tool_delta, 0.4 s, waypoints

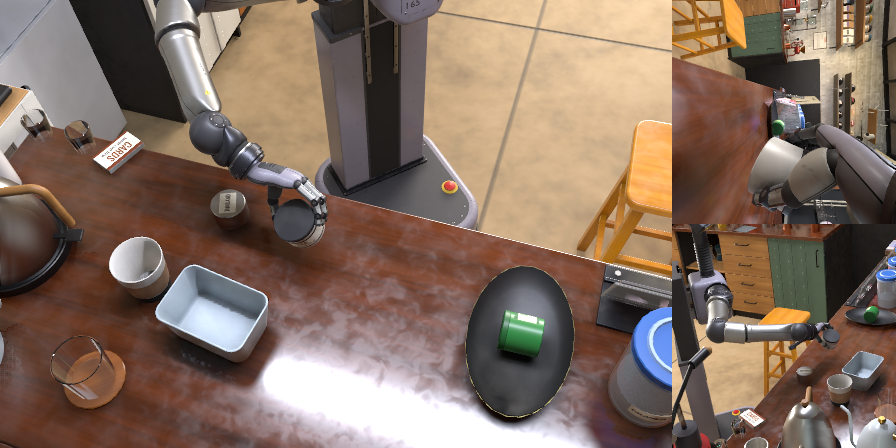R -128 925 641, 21 77 -60, 95 -29 -4, 62, tips 13 3 105, 18 78 106, 3 78 106, -10 77 102. Camera 1024, -6 82 56, 100 7 0

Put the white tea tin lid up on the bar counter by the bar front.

R551464495502476466485t501532496i500481499m501492500r500495500
